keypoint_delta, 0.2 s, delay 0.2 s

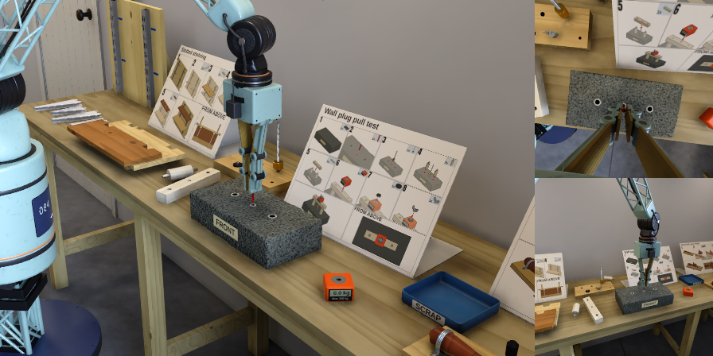R -31 631 1452, 0 100 0, 60 0 -80, 8. Base. Camera 766, 0 39 92, 100 -1 0

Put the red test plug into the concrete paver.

R500511501505500495496500507 B500500500
